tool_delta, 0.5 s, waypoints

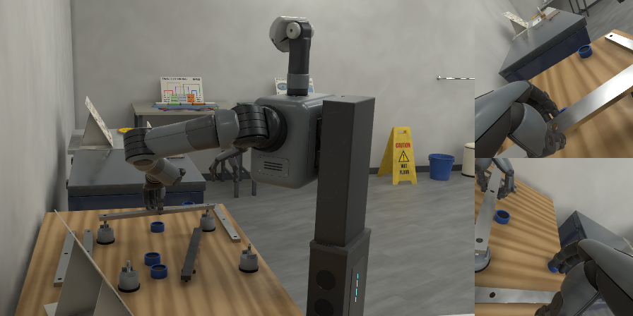R -36 548 2068, 0 100 0, -97 0 23, 69, tips 16 4 124, 27 89 125, 6 89 125, -16 89 121. L -269 612 1847, 8 100 3, 39 -1 -92, 24, tips 17 -28 123, 25 -68 124, 6 -69 124, -15 -69 121. Base. Camera 712, 1 22 98, 100 -3 0

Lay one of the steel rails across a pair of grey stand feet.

R500499500500500500501t500500500i500499501m500500500r500500500 L498500511500500500485t503474491i499516495m500507498r500504499 B500500500
